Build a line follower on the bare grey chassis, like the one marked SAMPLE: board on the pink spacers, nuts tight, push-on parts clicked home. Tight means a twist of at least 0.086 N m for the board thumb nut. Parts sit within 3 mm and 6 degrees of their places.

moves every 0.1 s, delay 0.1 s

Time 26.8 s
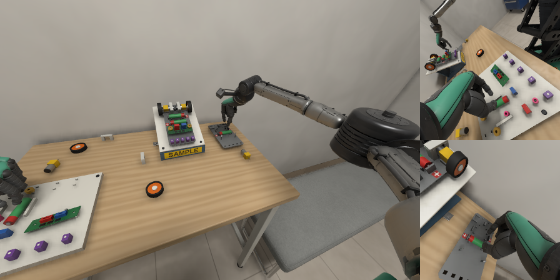C535 R524578409501600503464498593013t516527624i515566626m507543574r490540566l479539560e579533315 L387584305499600501404499474007t515469624i516438625m506456574r490460565l479461559e383561226 E480526

hold
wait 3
L499499499
hold
hold
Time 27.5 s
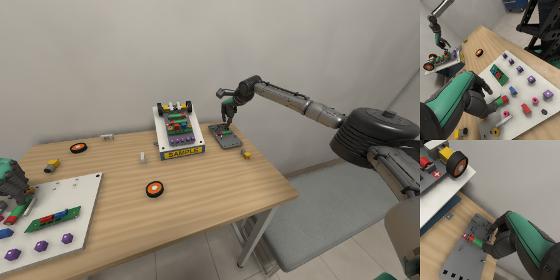C535 R524578409501600503464498593013t516527624i515566626m507543574r490540566l479539560e579533315 L387584305499600501403499474011t515472625i515435625m506456574r490460566l479461560e383561226 E480526

hold
L497506500500501500500
L495511501499502499500
L496513501
L498512500
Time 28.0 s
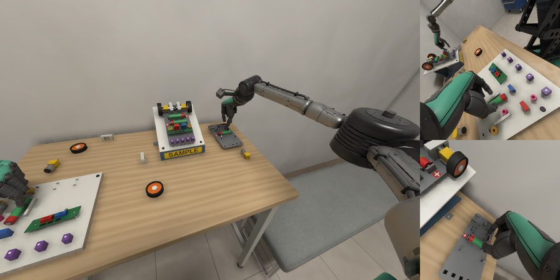C535 R524578409501600503464498593013t516527624i515566626m507543574r490540566l479539560e579533315 L386586305499600501403499475011t515472625i515435625m506456574r490460566l479461560e384562226 E480526

L499512499
L500510499
L500506500
Lt500496500i500501501
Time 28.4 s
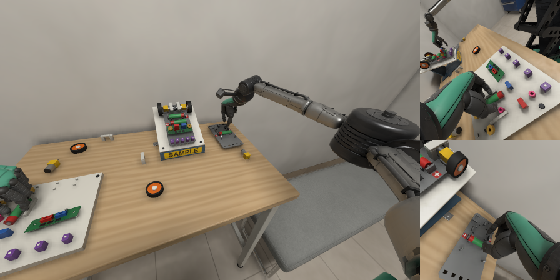C535 R524578409501600503464498593013t516527624i515566626m507543574r490540566l479539560e579533315 L385590305500600501403500475011t515472625i515436625m506456574r490460566l479461560e384563226 E480526

Lt500494500i500503501
Lt500494500
Lt500495500i500505500
L498507499t500495500i501506500
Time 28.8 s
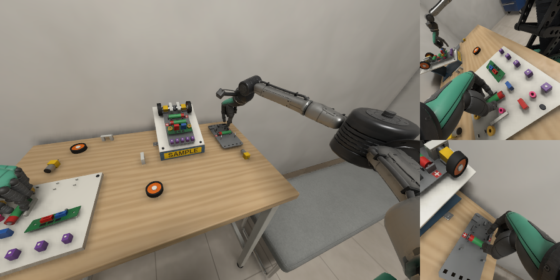C535 R524578409501600503464498593013t516527624i515566626m507543574r490540566l479539560e579533315 L385590305501600501403501476005t515467625i515438626m506456574r490460566l479461560e384563227 E480526

Lt500495500i501507500
Lt500500499i501508499
Lt501494498i502509497m500500499r500500499l500500499
Lt501492497i502511496m500500497r500500498l500500498
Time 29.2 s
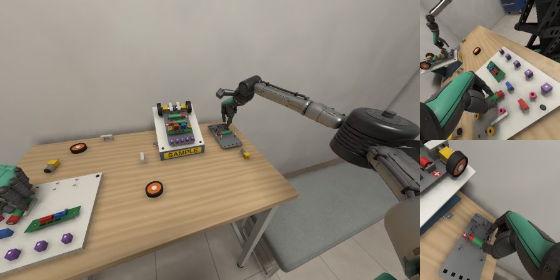C535 R524578409501600503464498593013t516527624i515566626m507543574r490540566l479539560e579533315 L385590305501600501403501476001t515464625i515440627m506456574r490460566l479461560e384563226 E480526

Lt501491498i502511496r500500497l501500497
Lm500500497r500500497
Lm500500497l500499498
Lr500499498
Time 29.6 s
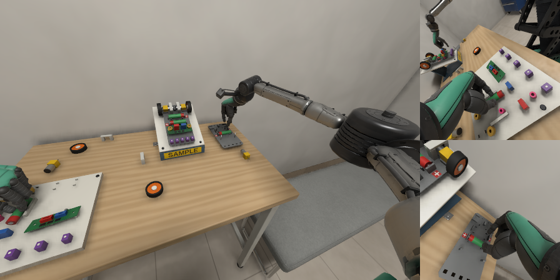C535 R524578409501600503464498593013t516527624i515566626m507543574r490540566l479539560e579533315 L385590305501600501403501476000t515463624i516441626m506456571r490460563l479461557e384563226 E480526

Lt500495499i501508498m500500499
Lt500498499i500503499m500500501r500500501l501501500
Lt500501500i500499500
Lt500501500i500499500l501501501
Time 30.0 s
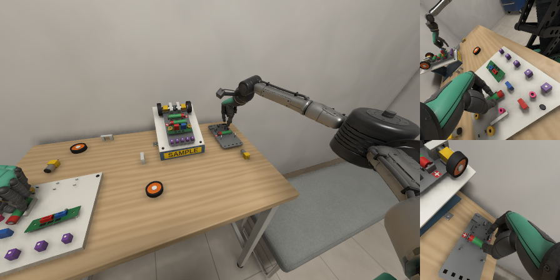C535 R524578409501600503464498593013t516527624i515566626m507543574r490540566l479539560e579533315 L385590305501600501403501476000t515463624i515440626m507456570r490460562l479460556e384563226 E480526

Lt500502500i500498500
Lt500502500i500497500
Lt500506500i499494500m500500501
Lt500512500i499489500m500500502r500500501l500500501
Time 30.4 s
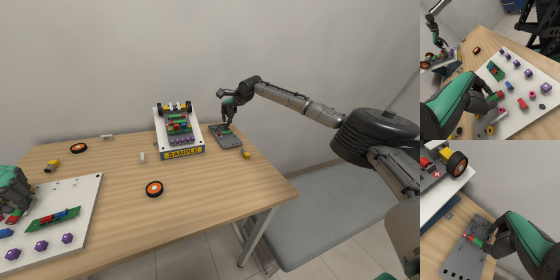C535 R524578409501600503464498593013t516527624i515566626m507543574r490540566l479539560e579533315 L385590305501600501403501476003t515465624i515439625m507456571r490460563l479461557e384563226 E480526

Lt500510500i499488500r500500502l500500502
Lt500505500i499488500m500500502r500500502
Li499488501r500500502
L501505500l500500501
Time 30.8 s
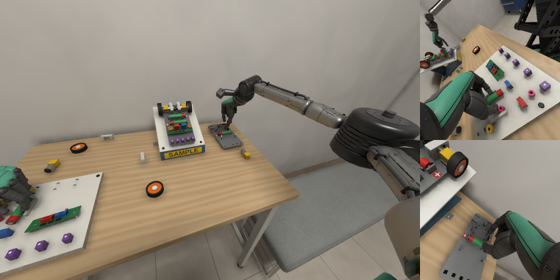C535 R524578409501600503464498593013t516527624i515566626m507543574r490540566l479539560e579533315 L385591305500600501403501475015t515475625i515435623m507456573r490460565l479461559e384563226 E480526

L501503500i499489502m500500501
L501497500i499489503
L501489500i499489503
L501482500i500501501
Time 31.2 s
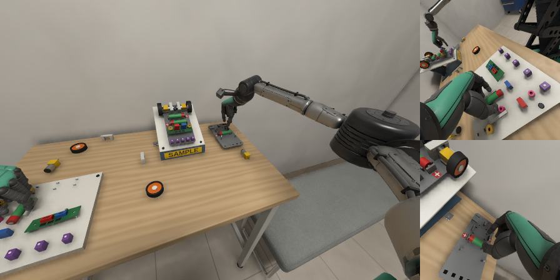C535 R524578409501600503464498593013t516527624i515566626m507543574r490540566l479539560e579533315 L385590305500600500403500475019t515475625i515427625m507456574r490460566l479461559e384563226 E480526

L500481500i500507500
L500488500i500508499
Li500505499
hold
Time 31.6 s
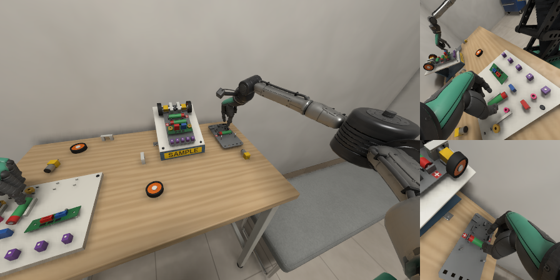C535 R524578409501600503464498593013t516527624i515566626m507543574r490540566l479539560e579533315 L385584305500600500403500475017t515475625i515430626m507456574r490460566l479461560e383561228 E480526

hold
L502506500500499500500
L503512500500498500500
L502515500500498500500
L500513500
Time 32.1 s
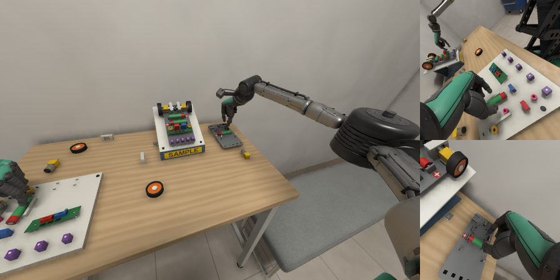C535 R524578409501600503464498593013t516527624i515566626m507543574r490540566l479539560e579533315 L386586305500600500403500474017t515475625i515431625m507456574r490460566l479461560e384562227 E480526

L500509499
L500503500
hold
Lt500497500i500503500
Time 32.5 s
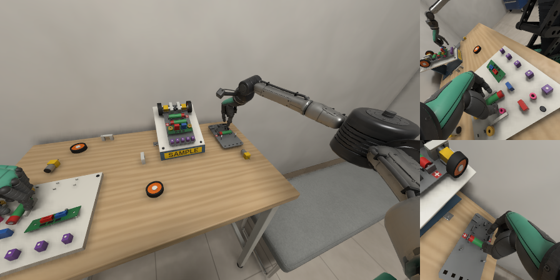C535 R524578409501600503464498593013t516527624i515566626m507543574r490540566l479539560e579533315 L386590305500600500404500473017t515475625i515431625m507456574r490460566l479461560e384563226 E480526

Lt500495500i500505500
Lt500495500i500505500
Lt500495500i500505500
Lt500499500i500502500
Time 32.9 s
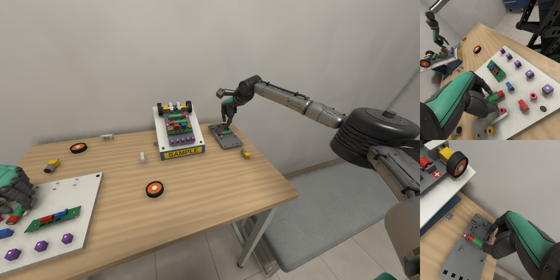C535 R524578409501600503464498593013t516527624i515566626m507543574r490540566l479539560e579533315 L386590305500600500404500473010t515470625i515436625m507456574r490460566l479461560e384563226 E480526

Lt501494498i501506498m500500499r500500499l500500499
Lt500494498i501508498m500500497r500500497l500499498
Lt500493498i501508498l501500497
Lt500496499i500504499m500500497r500500497l501500497
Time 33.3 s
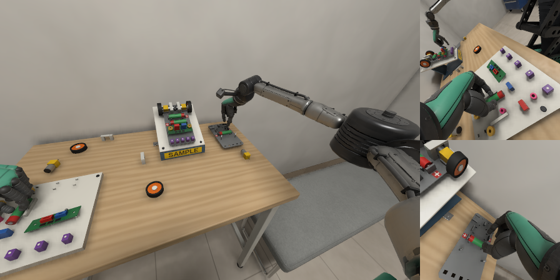C535 R524578409501600503464498593013t516527624i515566626m507543574r490540566l479539560e579533315 L386590305500600500404500473001t515465623i516442624m507456572r490460564l478461558e384563226 E480526

Lm500500497r500499498l500499498
Ll500499499
hold
L500500499
L499500496
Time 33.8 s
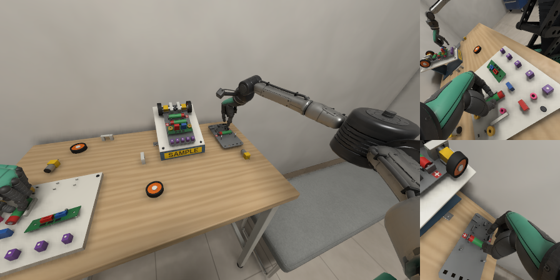C535 R524578409501600503464498593013t516527624i515566626m507543574r490540566l479539560e579533315 L386590305500600500404500473000t515464623i516443624m507456569r490459562l479460556e384563226 E480526

L497500492
L497500490
L497500490
L497500490
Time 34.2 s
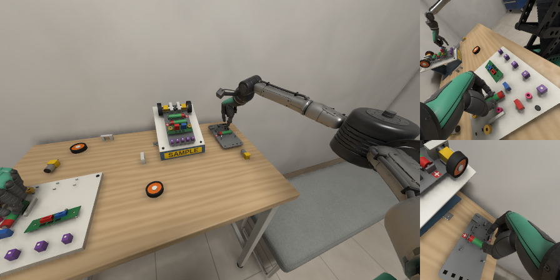C535 R524578409501600503464498593013t516527624i515566626m507543574r490540566l479539560e579533315 L385590302500600500404500473000t515463623i516443624m507456569r490459562l479460556e383563223 E480526

L497500490i500502500
L497500490t501498500
L497500491
L498500494t501497500i500503499r500500499
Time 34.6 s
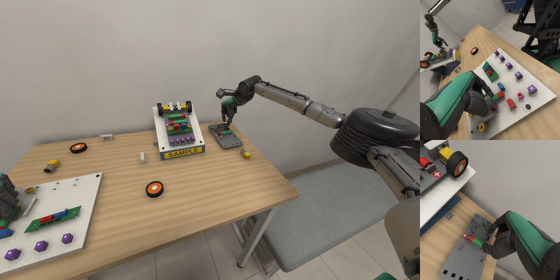C535 R524578409501600503464498593013t516527624i515566626m507543574r490540566l479539560e579533315 L384590299500600500404500473000t515463623i516443624m507456569r490459562l479460556e382563219 E480526

hold
Lt500499500i500501500r499500500
Lt500501500i500499500r500500501
Lt500502500i500498500
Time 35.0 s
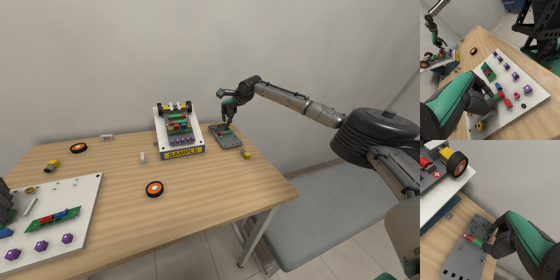C535 R524578409501600503464498593013t516527624i515566626m507543574r490540566l479539560e579533315 L383590297500600500404500473000t515463623i516443624m507456569r490459561l479460556e382563218 E480526

Lt500503500i500498500
Lt500503500i500497500
Lt500504500i499496500
Li499496500
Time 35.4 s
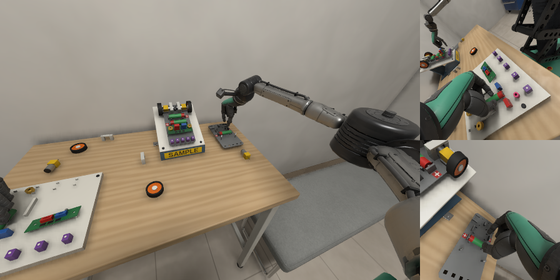C535 R524578409501600503464498593013t516527624i515566626m507543574r490540566l479539560e579533315 L384590297500600500404500473002t515465623i516441624m507456569r490459562l479460556e382563218 E480526

Lt500503500m500500501r500500501l500500501
Lt500503501i500497501m500500502r500500502l500500502
L500500500t500503501i500497501
L500504500m499500502r500500502l500500502
L500507500t500498500i500501500m499500504r500501502l500501502
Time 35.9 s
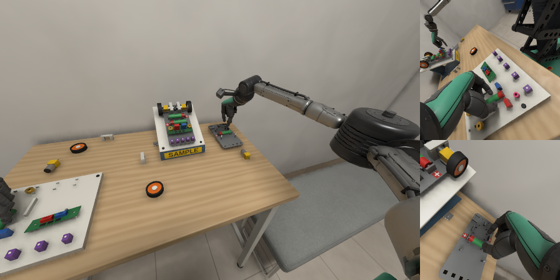C535 R524578409501600503464498593013t516527624i515566626m507543574r490540566l479539560e579533315 L384590297500600500404500473009t515470624i516436625m507456570r490459564l478460557e382563218 E480526

Lt500495500i500504500
hold
Lt500496500i500504500
Li500503499
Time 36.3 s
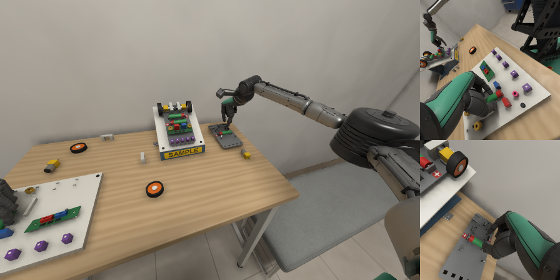C535 R524578409501600503464498593013t516527624i515566626m507543574r490540566l479539560e579533315 L384592297500600500404500473006t515468624i516437626m506456574r491460566l478461559e382563218 E480526

Lt501491497i501509497m500500498r499499499l501500499
Lt501485495i502515495m500500497r500500497l501500497
Lt502483494i503516494m500500497r500500497
Li503516494m500500497r500500497
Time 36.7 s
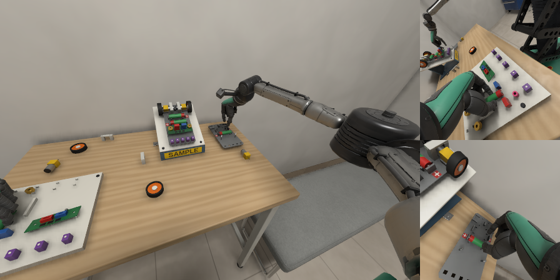C535 R524578409501600503464498593013t516527624i515566626m507543574r490540566l479539560e579533315 L384592297500600500404500473004t515467624i515439625m506456573r490460564l479461558e382563217 E480526

Lm500500497r500500497l501499498
Lm500500497l501499498
Lm500500497r500500497l500500498
Lm500500497l500500498
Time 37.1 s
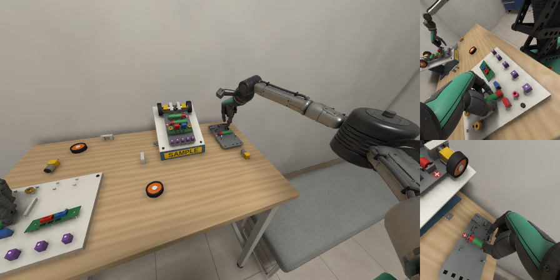C535 R524578409501600503464498593013t516527624i515566626m507543574r490540566l479539560e579533315 L383592297500600500404500473004t515466624i516439625m506456570r490460561l479460555e382563217 E480526

Lm500500497r500499497l500500498
L500491500
L500481500m500500497l500499498
L501471500
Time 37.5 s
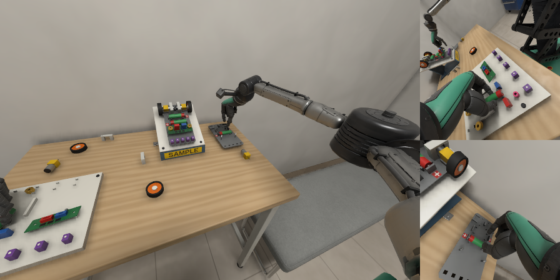C535 R524578409501600503464498593013t516527624i515566626m507543574r490540566l479539560e579533315 L383590297500600500404500473004t515466624i516439625m506456565r491459558l479460553e382563218 E480526

L501467500m500499498r499499499e495485503
L500469500e494482501
L499474499e495485502
L500474500500500499500r500499499l500499499e496485502
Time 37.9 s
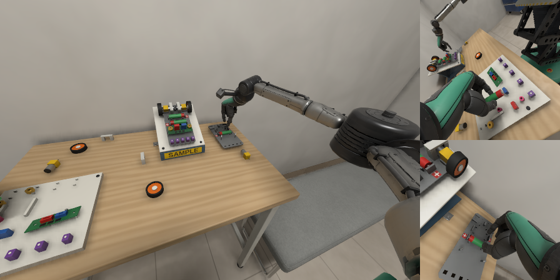C535 R524578409501600503464498593013t516527624i515566626m507543574r490540566l479539560e579533315 L384577297500600500404500473004t515466624i516439625m506455563r490458557l478459551e380557219 E480526

L500470500e496484504
L500461500e497482507
L500455500e496475508
L500451500e497472509
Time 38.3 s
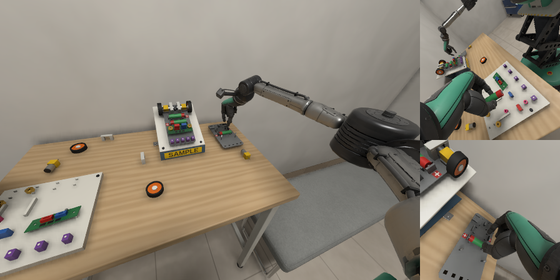C535 R524578409501600503464498593013t516527624i515566626m507543574r490540566l479539560e579533315 L384566297500600500404500473004t515466624i516439625m506455563r490458556l478458551e379551221 E480526

L500451500e498471509
L501451500e499469510
L500452500e501469509
L500458500e502471508
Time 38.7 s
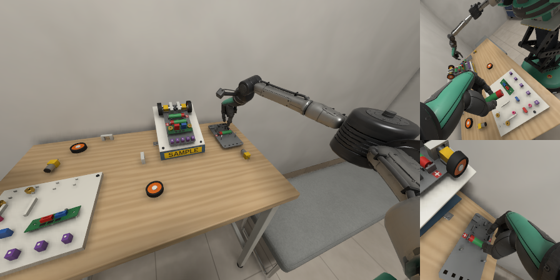C535 R524578409501600503464498593013t516527624i515566626m507543574r490540566l479539560e579533315 L384543297500600500404500473004t515466624i516439625m506455563r490458556l478458551e378538225 E480526

L500467499e503479506
L500481500e503490504
L500493500e501496502
hold
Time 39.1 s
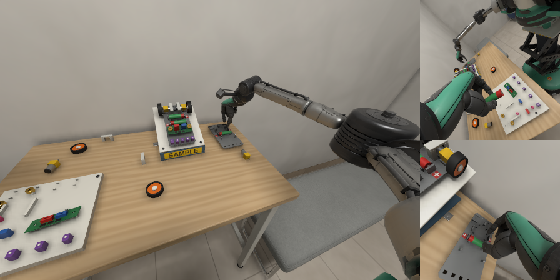C535 R524578409501600503464498593013t516527624i515566626m507543574r490540566l479539560e579533315 L383532297500600500404500473004t515466624i516439625m506455563r490458556l478458551e378529229 E480526

hold
hold
R498499499
R495500498500499500500 B501499498
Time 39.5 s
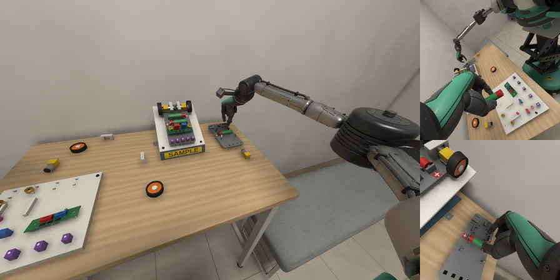C535 R524578409501600503464498593013t516527624i515566626m507543574r490540566l479539560e579533315 L384531297500600500404500473004t515466624i516439625m506455563r490458556l478458551e379528228 E480526

R491500497 B502497495
R488500497500498500500 B503496493
R485501496500498500500 B503494491
R481500495500498500500 B504493489
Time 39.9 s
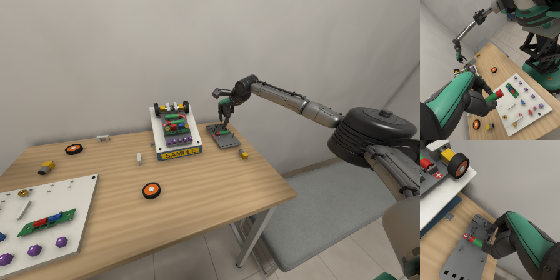C535 R520578408501600503462498593013t516527624i515566626m507543574r490540566l479539560e578533315 L384531297500600500404500473004t515466624i516439625m506455563r490458556l478458551e378529228 E480526

R478499493500498500500 B504492487
R475499492500497500500 B505492486
R472500491500497500500 B506491484
R469500490500496500500e487497503 B507489483
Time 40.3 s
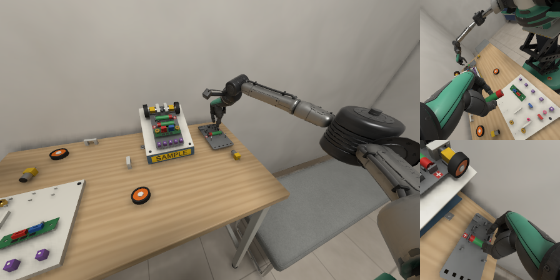C535 R510577405502600503459498591013t516527624i515566626m507543574r490540566l479539560e574533316 L384531297500600500404500473004t515466624i516439625m506455563r490458556l478458551e378529227 E480526

R468500489500496500500e486496503 B507488481
R466499488500496501500e485497503 B507488480
R465500486500496501500 B508487478
R462500485500496500500 B508486478
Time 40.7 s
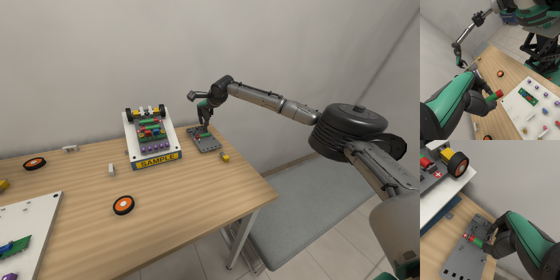C535 R496578400501600503454498589013t516527624i515566626m507543574r490540566l479539560e567532318 L383532297500600500404500474004t515466624i516439625m506455563r490458556l478458551e378529227 E480526

R461499485500496500500 B509486477
R461500483500495500500 B509486477
R461499481500495500500 B509485476
R460500480500495500500e478497501 B508485476
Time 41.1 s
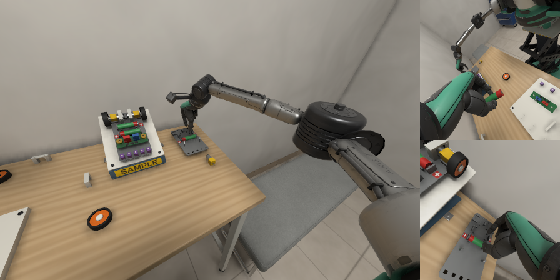C535 R479578393501600503448498585013t516527624i515566626m507543574r490540566l479539560e559533319 L384532297500600500404500473004t515466624i516439625m506455563r490458556l478458551e378529227 E480526

R461499480500495500500e476496501 B509485476
R461499480500495500500e475498500 B509486476
R462500480500495500500e477500499 B509486476
R463500479500496501500e477499499 B509486476
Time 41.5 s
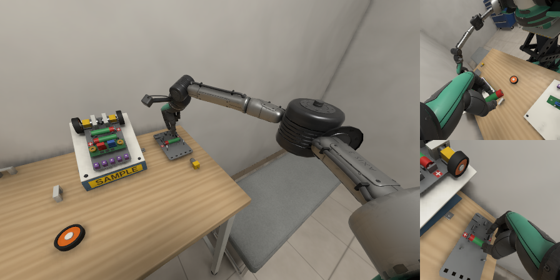C535 R463578385501600503442498581013t516527624i515566626m507543574r490540566l479539560e549532319 L384531297500600500404500473004t515466624i516439625m506455563r490458556l478458551e378529227 E480526

R465499478500496501500 B509485477
R466498479500496500500 B508486478
R468499480500496500500 B507487479
R469499480500496500500 B507488480
